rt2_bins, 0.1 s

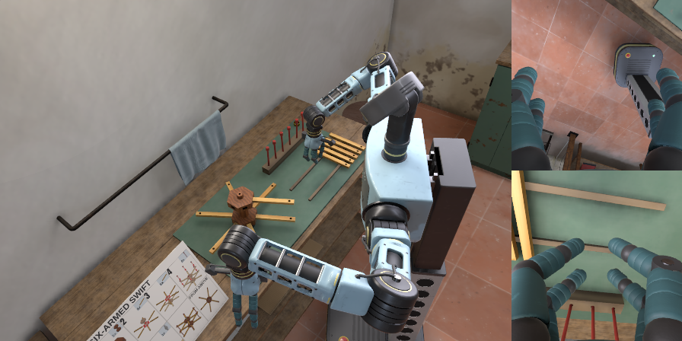R 305 -381 152, 0 1 -100, 36 93 1, 22, tips 19 -19 131, 19 19 131, -19 19 131, -19 -19 131. L 390 418 482, 0 0 -100, 0 -100 0, 112, tips 19 66 131, 19 -66 131, -19 -66 131, -19 66 131. Base. Camera 199 839 1404, 20 -65 -73, -98 -17 -11

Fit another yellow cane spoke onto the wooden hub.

0 120 114 119 127 129 122 203 128 128 128 128 128 128 128 128 128 128 128 128 128 128 128 128 128 128 0 128 128 128 128 128 128 128 128 128 128 128 128 128 128 128
